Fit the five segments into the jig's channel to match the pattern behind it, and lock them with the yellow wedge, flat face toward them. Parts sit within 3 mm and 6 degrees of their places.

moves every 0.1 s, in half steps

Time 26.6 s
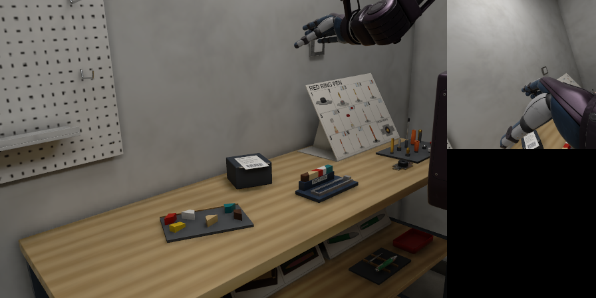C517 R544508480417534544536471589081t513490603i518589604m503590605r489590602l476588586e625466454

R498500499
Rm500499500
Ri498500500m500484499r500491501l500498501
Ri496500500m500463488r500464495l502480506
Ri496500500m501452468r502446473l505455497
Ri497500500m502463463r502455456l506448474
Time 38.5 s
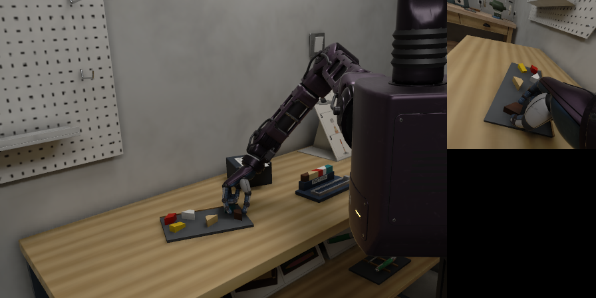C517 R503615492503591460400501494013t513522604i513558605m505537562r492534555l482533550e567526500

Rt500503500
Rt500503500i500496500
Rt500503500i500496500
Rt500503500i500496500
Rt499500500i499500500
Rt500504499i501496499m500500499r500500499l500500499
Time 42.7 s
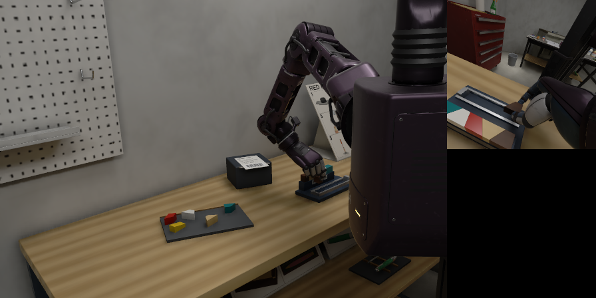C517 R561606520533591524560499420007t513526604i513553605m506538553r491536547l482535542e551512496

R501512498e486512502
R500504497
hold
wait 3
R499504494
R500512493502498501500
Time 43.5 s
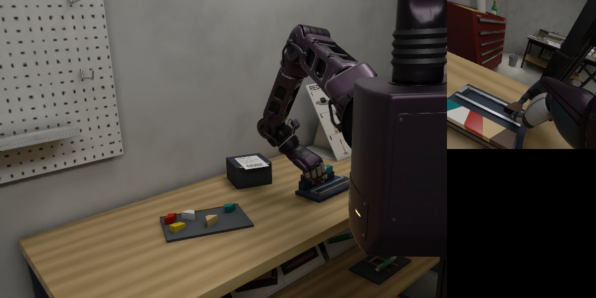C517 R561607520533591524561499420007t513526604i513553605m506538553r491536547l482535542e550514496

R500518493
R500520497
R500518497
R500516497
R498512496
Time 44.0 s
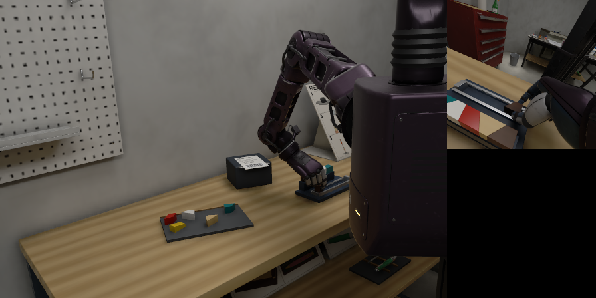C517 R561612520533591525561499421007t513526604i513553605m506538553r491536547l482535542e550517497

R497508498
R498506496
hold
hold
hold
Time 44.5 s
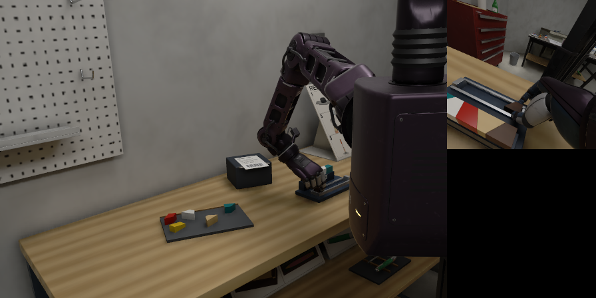C517 R561613519533591525561500421007t513526604i513553605m506538553r491536547l482535542e550518497

Rt500508498i501492498
Rt500503499i500497499
Rt500499500i500501500
Rt500497500i500503500
Rt500496500i500503500
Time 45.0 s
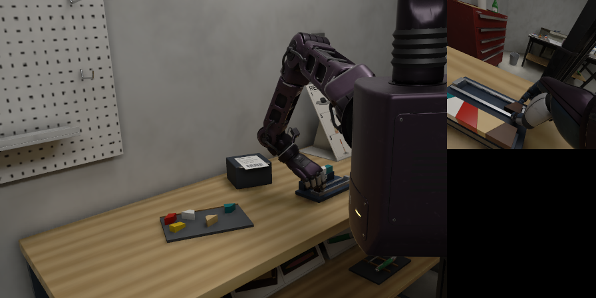C517 R561613519533591525561500421010t513524604i513555605m506538553r491536547l482535542e550518497

Ri500503500
Ri500503500
hold
hold
Rt500499500m500499504r500498502l500499501
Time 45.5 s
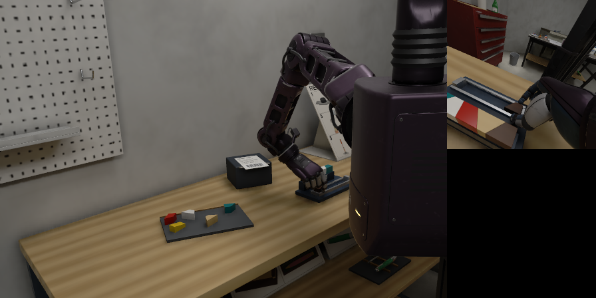C517 R561613519533591525561500421013t513522604i513558605m506538553r491536547l482535542e550518497

Rm500500505r500499505l500498504
Rm500500505r500499504l501497504
Rm500500505l501499505
Rm500500504r500500502
R498488499m500499503
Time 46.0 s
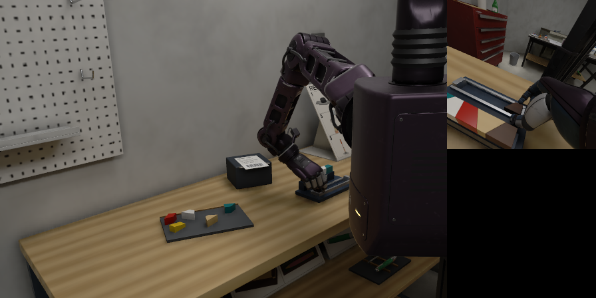C517 R561613519533591525561500421014t513521604i513558605m506537560r491534552l482533548e550518497

R498470499m500499503r500500502l500500502
R492448494502508504500m500500501r500500502
R481432488506520512500m500500501
R466430479509536522500r500500502
R455442474513548532500
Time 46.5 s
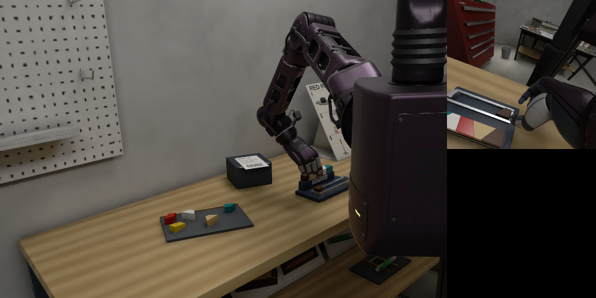C517 R556600517527593524548509413013t513521604i513558605m506536562r491534555l482533550e551507493

R449460472516554539500t500496500i500504500
R444470471516558545500
R446478469515558546500
R446482469514558548500
R446486469511558548500
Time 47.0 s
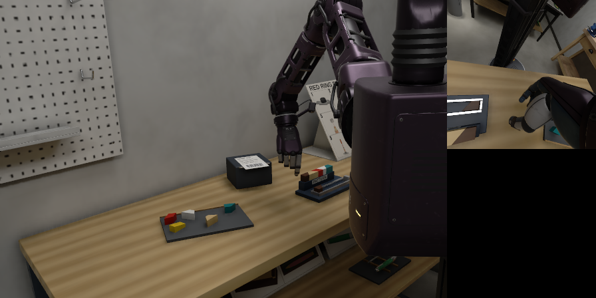C517 R542594511504595529495530405019t513518604i513562605m506536562r491534556l482533550e564495488

R443488470510558547500
R443490470505558546500
R442492467502558544500
R440494467498562543500
R438496466493564540500
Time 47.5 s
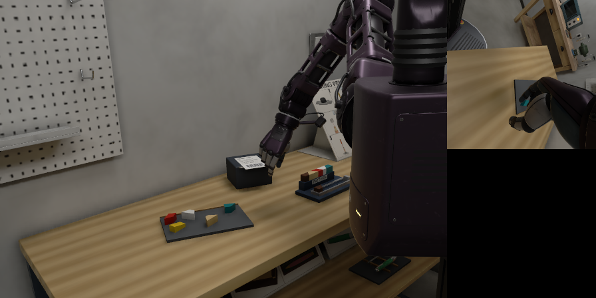C517 R528592504486593535440520423019t513517604i513562605m506536562r491534556l482533550e579494484

R435498466486564535500
R432500467482564531500
R431502468475564526500
R433504470472564521500
R434506471468564516500
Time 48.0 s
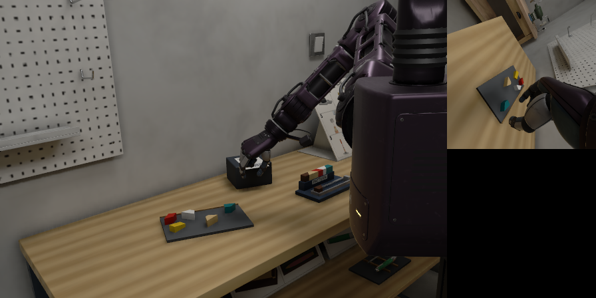C517 R512592496482595527407492465019t513517604i513562605m506536562r491534556l482533550e588504488

R434506471464564511500
R434508471462564507500
R436510472460562503500
R438516473459562502500
R439518474460562497500
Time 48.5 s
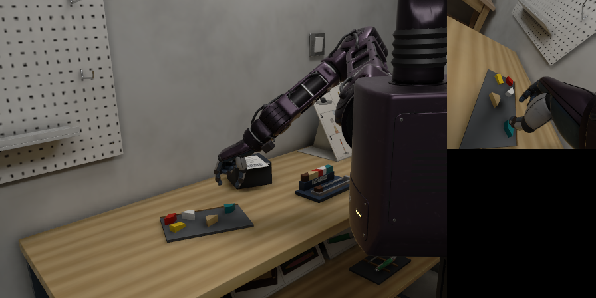C517 R497595489487599502403487521019t513517604i513562605m506536562r491534556l482533550e582518496

R442524474462560497500
R445528476468556496500
R453534480475548496500
R465538484482536497500
R478536489491524498500
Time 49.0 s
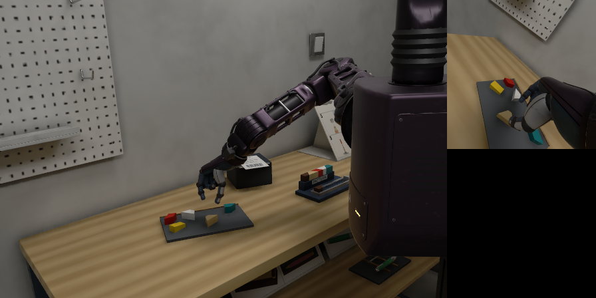C517 R486603484487598484419499559019t513517604i513562605m506536562r491534556l482533550e570534501

R490526493496512499500
R497514498
hold
hold
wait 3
R501516498
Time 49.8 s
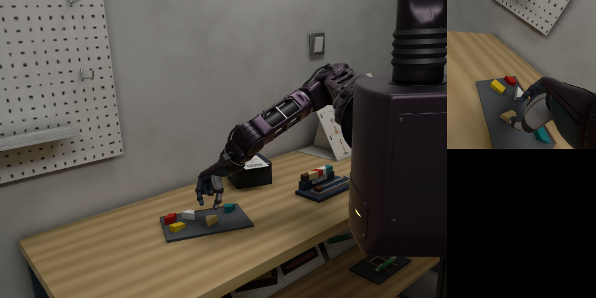C517 R485606484487598484421500562019t513517604i513562605m506536562r491534556l482533550e567538501

R501532498
R501540498
R498534499
R500526497
R500516497
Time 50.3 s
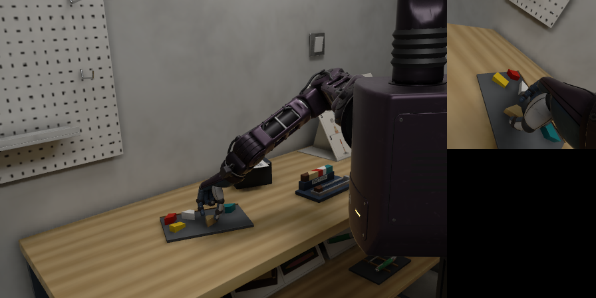C517 R485614484487598484421500562019t513517604i513562605m506536562r491534556l482533550e565541501

hold
hold
hold
Rt500504500i500496500
hold
hold
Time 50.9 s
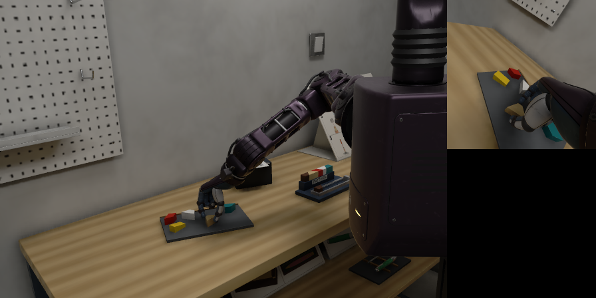C517 R485615484487598484421500562015t513520604i513559605m506536562r491534556l482533550e565542501

Rt500503500i500497500
Rt500503500i500497500
Rt499503500i499497500
Rt499503500i499497500
Rt499503500i500496500
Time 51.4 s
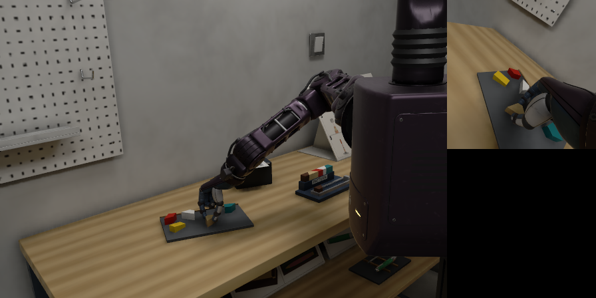C517 R485614484487598484421500562009t513524604i512555605m506536562r491534556l482533550e565541501

Rt500503500i501496500
Rt500501500i500499500
Rt501503499i501497499
Rt501508498i501492498m500500498r500500498l500500498
Rt501511497i502489497m500500497l501500498
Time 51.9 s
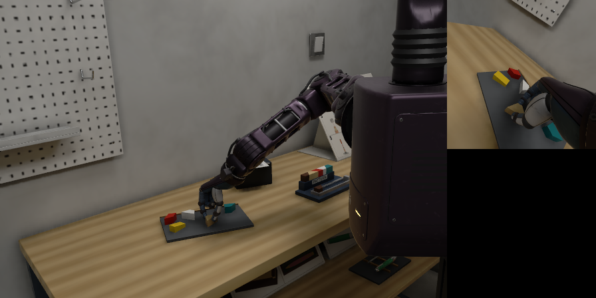C517 R485614484487598484421500562007t513526604i513553605m506537561r491534555l482533549e565541501

Rr500500497
Rt501511497i501489497m500500497l501501498
Rm500500497r500500498
Rr500500498l500500498
Rt501512497m500500497r500500498l500500498
hold
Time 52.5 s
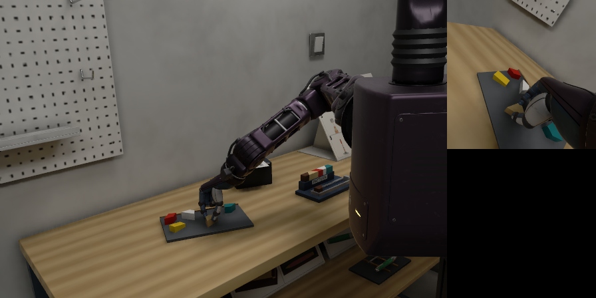C517 R485614484487598484421500562006t513526604i513553605m506537557r492534551l482533546e565541501

R501496498m500500497r500500498l500500498
R501480498
R504458501502500501500
R522434511506502502500i502489496m500501499r500501498l500501499
R542424527512504504500
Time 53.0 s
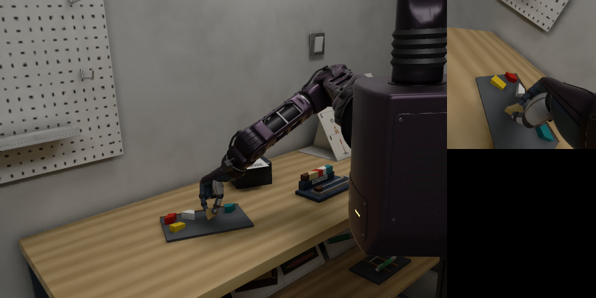C517 R487608485486598485422499562006t513526604i513553605m506537554r492534549l482534544e568537501

R566426549524508508500
R581440568537510510500
R588454586549514512500
R585468594551514508500e562456471
R588478596549514504500e559468472
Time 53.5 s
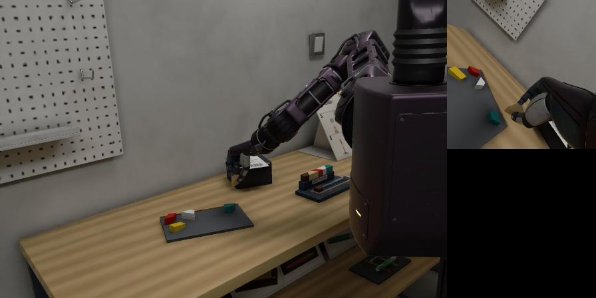C517 R505594503479596517428473564007t513526604i513553605m506538553r492535548l482534543e584519495

R593484590541514498500
R606490575525514494500
R615494556506512489500
R627502538483510490500
R633506522466508492500
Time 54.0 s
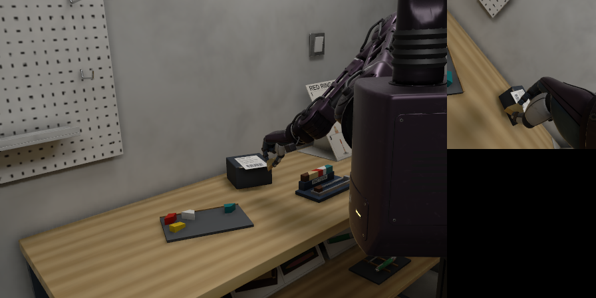C517 R532592521486593533433467566007t513526604i513553605m506538553r492535548l482534543e599509485

R636514512450508497500
R633522509444506501500
R622534514446506505500
R601542518457504508500
R571548518471502506500
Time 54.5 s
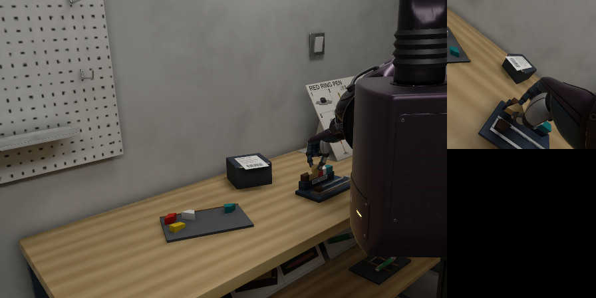C517 R562599523484599494437495578007t513526604i513553605m506538553r492535548l482534543e614509473

R542546514485502504500
R518536506
R504522501
hold
hold
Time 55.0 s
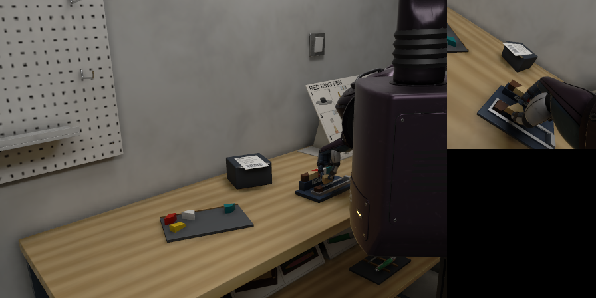C517 R568606525482598487438499578007t513526604i513553605m506538553r492535548l482534543e617517474

hold
hold
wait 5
R494506498497500498500
R492512497496500495500
R494518495
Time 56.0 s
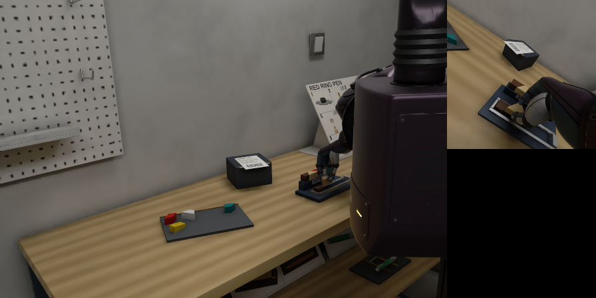C517 R568607525484598486438501578007t513526604i513553605m506538553r492535548l482534543e615516475

R495520496
R497520498
R497518498
R497514498
R497510498
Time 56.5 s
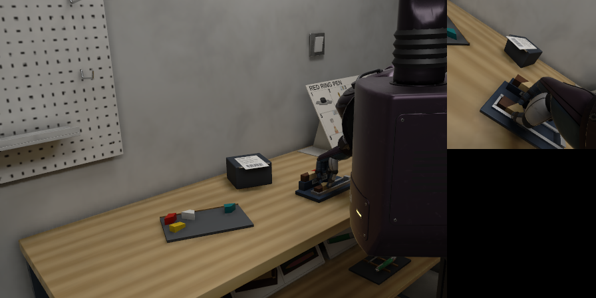C517 R567612525485598486438502578007t513526604i513553605m506538553r492535548l482534543e615520477

R497506498
hold
hold
hold
Rt501509497i501492498r500501499
Rt500503499i500497499
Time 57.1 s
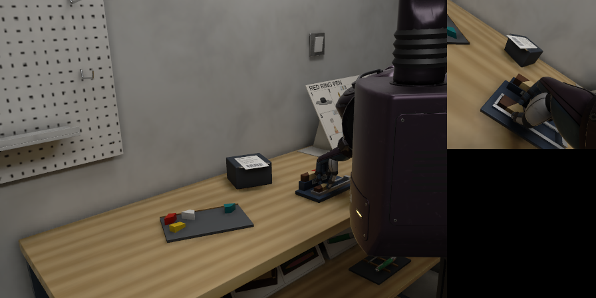C517 R567613524485598486438502578007t513526604i513553605m506538553r492535547l482534543e615520477

Rt500499500i500501500r500499500
Rt500497500i500503500r500499501
Rt500496500i500504500
hold
Rt500497500i500501500m500500502r500500501l500500501
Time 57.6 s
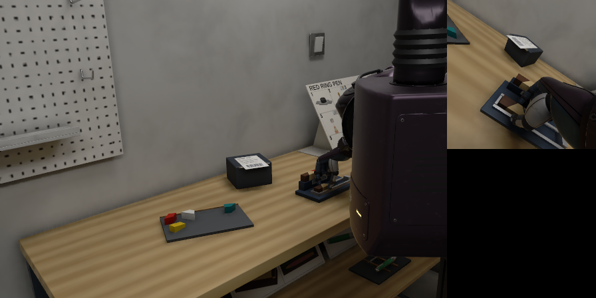C517 R567613524485598486438502578013t512521604i513557605m506538553r492535548l482534543e615520477

Ri500501500m500499505r500500502l501498502
Rt500499500m500499506r500499505l500499504
Rm499499506
Rm499500504r500500502l500500502
Rr500500502l500500501
Rm500500502l500500501
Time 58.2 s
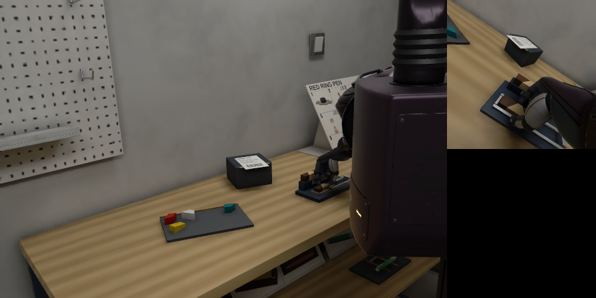C517 R567613524485598486438502578014t512520604i513558605m505536561r492534553l482533547e615520477

hold
R498488496r500500502l501500501
R498468496l501500501
R485446494504498498500
R461430486511494498500l500500501
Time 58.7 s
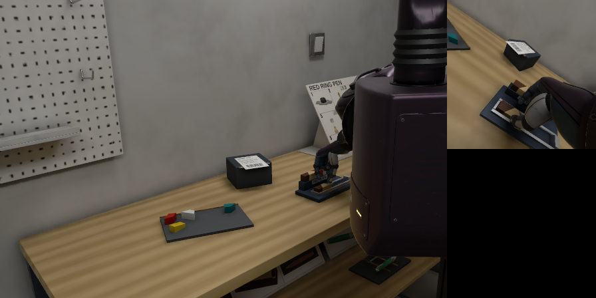C517 R566606524486598487437501578014t512520604i513558605m505536562r492534555l482533549e614516476

R428428473524490495500
R400438460539486492500
R379456452549482492500t500497500i500504500e449462522
R371470448552480497500e440486540
R368478449546478502500t500497500i500503500e438512553
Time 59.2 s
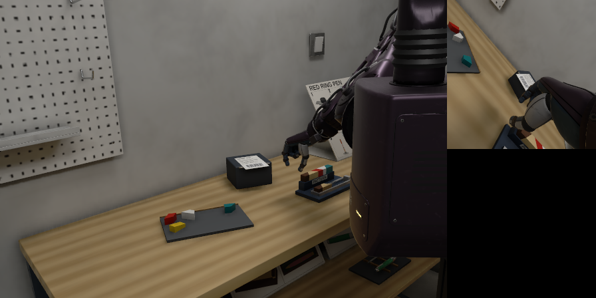C517 R541594515490598520427479566018t512518604i513561605m505536562r492534556l482533550e604504478

R366484449540476507500e437536560
R367490451528476509500
R366494452517476510500
R368498453506476509500
R368500456496476505500
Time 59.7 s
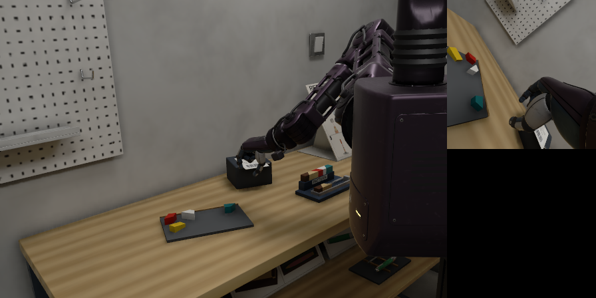C517 R508592505479592533418465546019t512517604i513562605m505536562r492534556l482533550e588514492

R366504455491476496500
R365508457485476486500
R362514457487476478500
R364518458490478470500
R371526458492482467500
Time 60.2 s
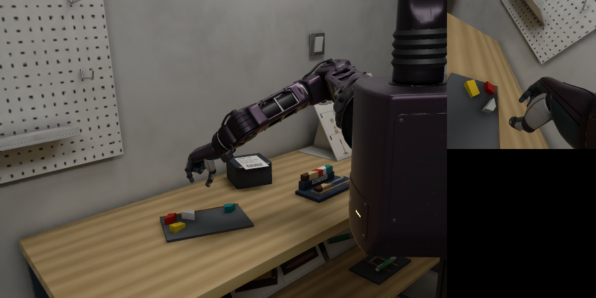C517 R476596495490597520407484532019t512517604i513562605m505536562r492534556l482533550e567535501

R383534460495484466500e375656484
R405540464500484473500
R430542470504488481500
R460538483504492491500
R484526495
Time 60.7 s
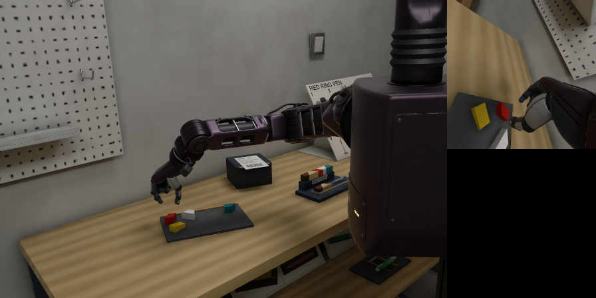C517 R459605488506598520403501523019t512517604i513562605m505536562r492534556l482533550e544561496

R496514499
hold
hold
R501498498
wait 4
R503498500
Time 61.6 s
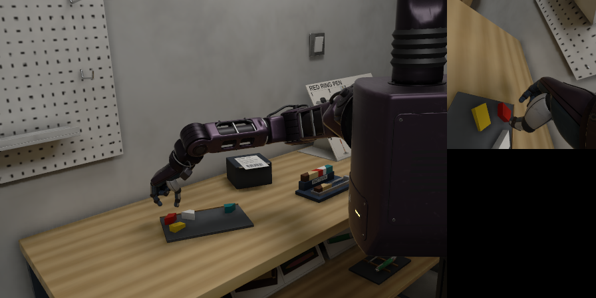C517 R459606488505598520403500523019t512517604i513562605m505536562r492534556l482533550e544562496

hold
hold
R502500497
hold
hold
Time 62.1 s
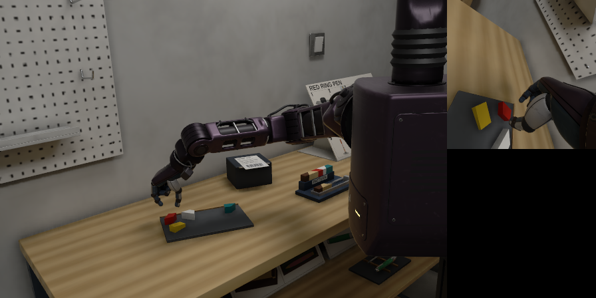C517 R459606489505598520403500523019t512517604i513562605m505536562r492534556l482533550e544562496

R502516497
R504532498
R504540498
R501534498
R501524498
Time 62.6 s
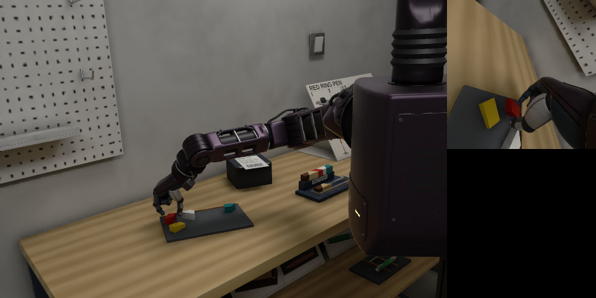C517 R460614488505598520403500523019t512517604i513562605m505536562r492534556l482533550e545564495

R500514497
R501506498
R501502498
hold
Rt501506500i500496500
hold
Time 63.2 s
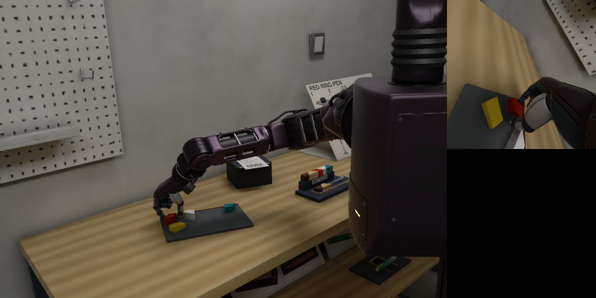C517 R460615489505598520403500523018t512518604i513561605m505536562r492534556l482533550e545565495

Rt500505500i500496500
Rt500504500i500496500
Rt500504500i500496500
Ri500496500
Rt500504500i500496500
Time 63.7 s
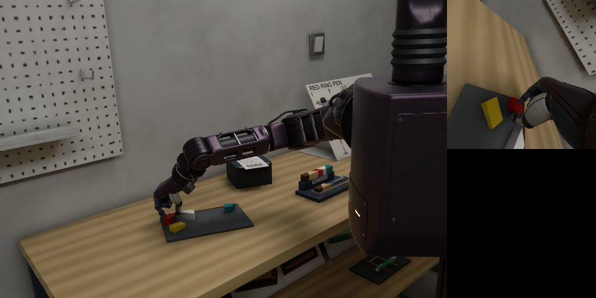C517 R460615489505598520403500523008t513525605i513555605m505536562r492534556l482533550e545565495

Rt499500500i500499500
Rt500504499i500496499r500500499
Rt501509497i501491497m500500498r500500498l500500498
Rt501512496i501489496m500500497r500500497
Rl501500498
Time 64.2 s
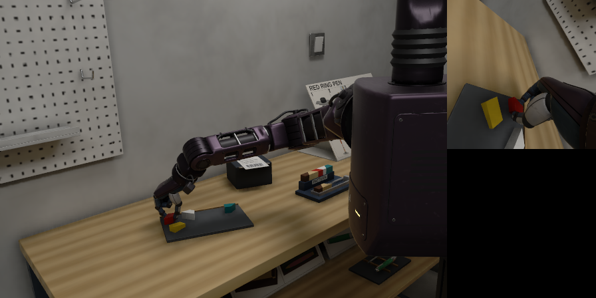C517 R460615489505598520403500523006t513527604i513554605m505536560r492534553l482533548e545565495

Rt501511497i502489497m500500497r500500498l501501498
Rm500500497r500500498
Rr500500498l500500498
Rm500500497r500500498l500500498
R501488498
R501468498m500500497r500500498l500500498
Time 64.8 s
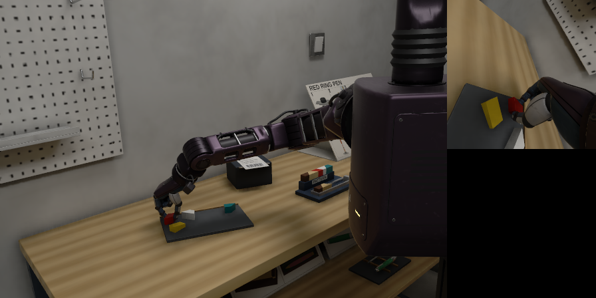C517 R460614489505598520403500523006t513527604i513554605m505536556r492534550l482534545e545565495

R515446504502502501500
R537432510501506506500
R569430522503510512500m500501499r500501499l500501499
R596436532503514522500
R614448538505516526500
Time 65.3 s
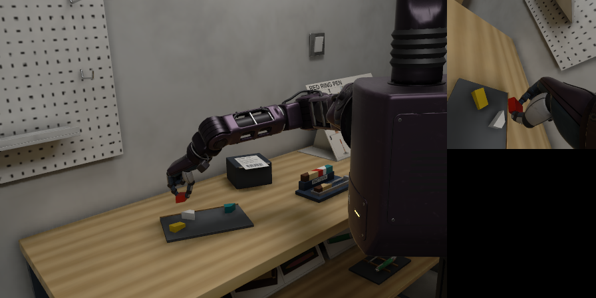C517 R471600493498598522404492528006t513527604i513554605m505537553r492534548l482534543e557550500

R624458538507516530500e607326498
R628468536508516529500r499501499e597344478
R628478536508516526500
R630484540510518520500
R627490540509520512500
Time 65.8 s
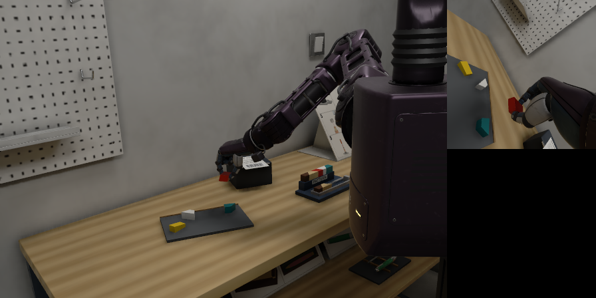C517 R500593503480593531414468539006t513527604i513554605m505537553r491535548l482535543e581517496

R626492542508522503500
R623496542504524495500
R622500544498524489500
R620504543493524482500
R621506546488524479500e530450453
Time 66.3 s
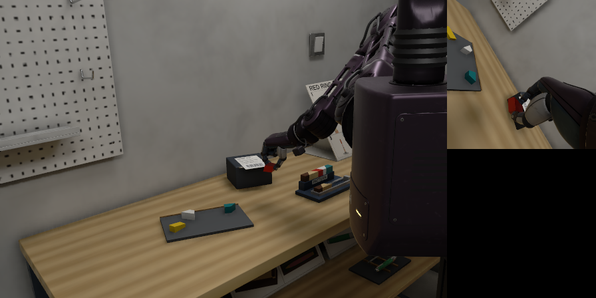C517 R531592513489593535421470554006t513527604i513554605m505537553r491535548l482535543e597506484

R622510547484526478500e516452459
R620516547478524479500
R620522547477524480500
R610530543479522484500
R600536537482520487500
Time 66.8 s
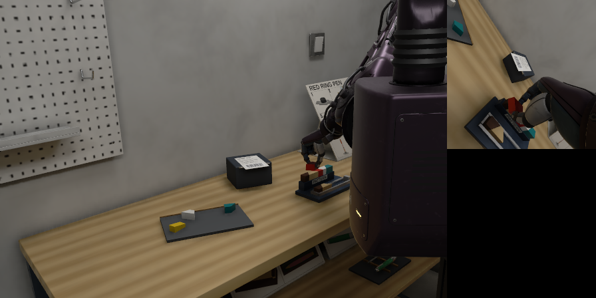C517 R561597524510598519431493572006t513527604i513554605m505537553r491535548l482535543e601499477

R577542528486516492500
R551544518494510495500
R528538509497506498500
R512526504
R503512500
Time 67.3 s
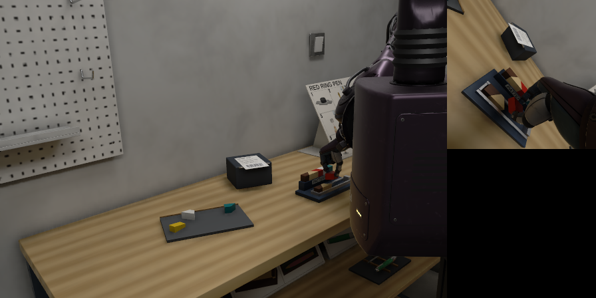C517 R574606528514598511437500578006t513527604i513554605m505537553r491535548l482535543e605505479

hold
R497500498
hold
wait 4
R496498499
hold
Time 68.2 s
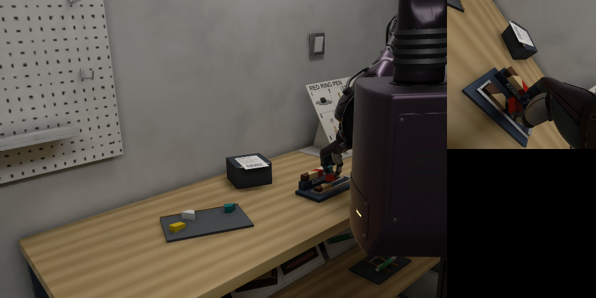C517 R574607528515598511437500578006t513527604i513554605m505537553r491535548l482535543e605506479

hold
R497500498
hold
hold
R497506498506504499500
R494512498508506499500
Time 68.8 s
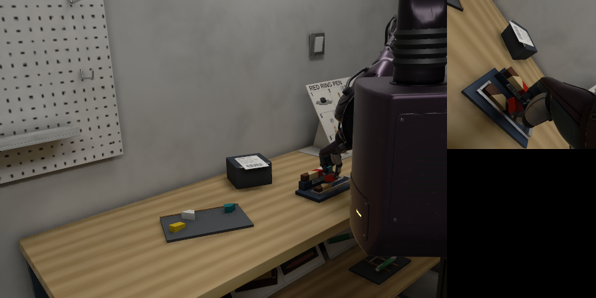C517 R573608528515598513438499579006t513527604i513554605m505537553r491535548l482535543e604506480

R492518497508504499500t502511497r500501499
R494518498
R497520498
R497518498e493514512
R497514498
